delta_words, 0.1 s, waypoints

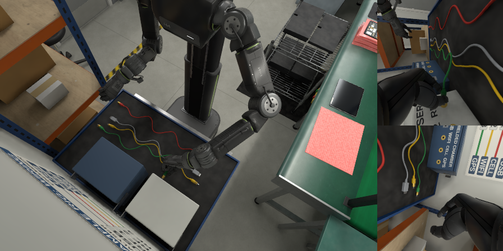R -348 824 539, -81 57 14, -17 0 -99, 13, tips 13 22 105, 13 57 106, 5 37 63, -8 34 56, -18 33 50. L -69 898 214, -45 68 -58, 79 0 -61, 1, tips 14 -31 105, 13 -51 107, 5 -38 52, -9 -36 47, -18 -35 42. Base. Camera 958, 2 90 43, 100 -3 0

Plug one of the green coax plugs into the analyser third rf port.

R right 0 tipleft 1t500500500i500500500m501500500r500500500l500499499 L left 2 near 4 close 1t501486495i502515495r500500500l500500500 B500500500
